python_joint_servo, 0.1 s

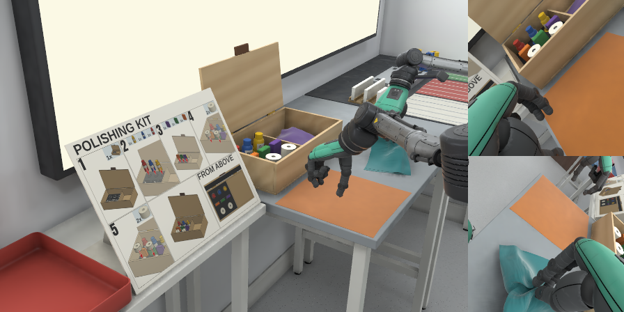R joints 53 50 -47 103 92 -77 -51, 460 -140 874, 1 -1 -100, 0 100 -1, 0, tips 14 40 125, 25 50 126, 6 51 126, -10 43 56, -22 42 51. L joints 88 78 -95 127 52 -52 49, 469 235 879, 1 0 -100, -98 22 -1, 46, tips 15 -16 125, 24 -77 126, 6 -77 125, -10 -41 66, -21 -39 60. Torso joints 234. Base. Camera 36 1218 1439, 53 -74 -42, -81 -58 0
right.servo_j([0.923, 0.876, -0.822, 1.804, 1.606, -1.338, -0.883])
right.gripper.move(0.000)
right.move_thumb(0.014, 0.040, 0.125)
right.move_index(0.025, 0.050, 0.126)
right.move_middle(0.006, 0.051, 0.126)
right.move_ring(-0.010, 0.043, 0.056)
right.move_little(-0.022, 0.042, 0.051)
left.servo_j([1.541, 1.363, -1.650, 2.215, 0.907, -0.907, 0.859])
left.gripper.move(0.046)
left.move_thumb(0.015, -0.016, 0.125)
left.move_index(0.024, -0.077, 0.126)
left.move_middle(0.006, -0.077, 0.125)
left.move_ring(-0.010, -0.041, 0.066)
left.move_little(-0.021, -0.039, 0.060)
torso.move(0.234)
base.move(0.000, 0.000, 0.000)

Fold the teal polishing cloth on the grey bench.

right.servo_j([0.956, 0.876, -0.806, 1.819, 1.626, -1.375, -0.850])
right.move_thumb(0.017, 0.060, 0.118)
right.move_index(0.021, 0.041, 0.122)
right.move_middle(0.005, 0.042, 0.121)
right.move_ring(-0.010, 0.044, 0.055)
right.move_little(-0.021, 0.041, 0.052)
left.move_ring(-0.010, -0.041, 0.065)
